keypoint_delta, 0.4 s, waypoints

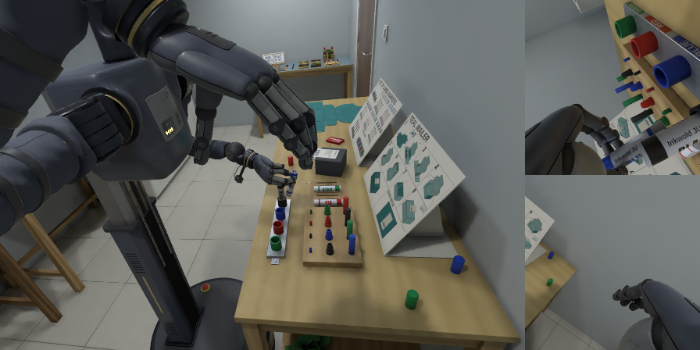R -32 138 279, 0 100 0, 99 0 -12, 96, tips 15 -12 123, 21 106 124, 4 106 125, -13 107 122, -28 104 102. L 31 511 805, 95 31 7, -7 -2 100, 17, tips 15 -29 125, 24 -61 125, 7 -61 125, -10 -43 56, -22 -42 51. Base. Camera 657, -7 52 85, 99 13 0

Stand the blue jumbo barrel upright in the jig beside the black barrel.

R500500500 L446541454509432499510430528t502482494i499509497m499509496r500500500l501500501 B500500500
